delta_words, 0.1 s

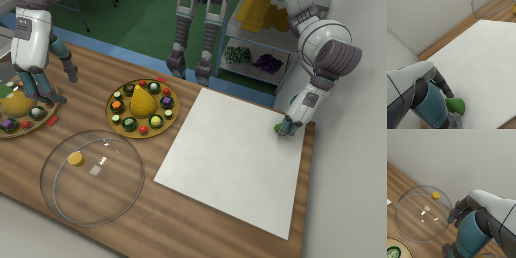R -315 388 341, 0 100 0, -27 0 -96, 48, tips 21 24 153, 34 92 155, 9 92 154. L 336 589 352, 0 100 0, 47 0 88, 20, tips 21 -28 153, 23 -83 154, 9 -54 88. Base. Camera 624, 2 87 50, 100 -3 0

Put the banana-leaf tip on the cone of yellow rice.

R right 1 near 6 ccw 1 open 1t500500500i500500499m500500500 L left 15 up 21 away 3 cw 1 close 15t501494499i500505499m500500496 B500500500
